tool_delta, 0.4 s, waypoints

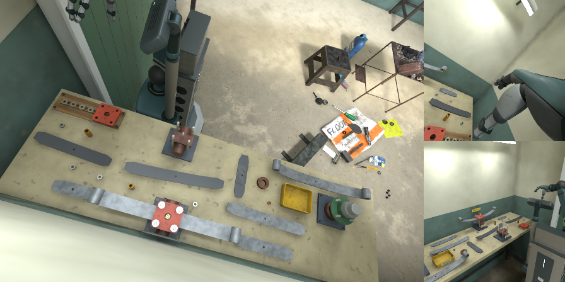R -230 479 539, -23 88 -42, -52 -48 -71, 96, tips 15 -12 123, 21 106 124, 4 106 125. Base. Camera 866, 19 91 37, 98 -21 0

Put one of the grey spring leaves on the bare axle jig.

R518567622520500493500 B500500500
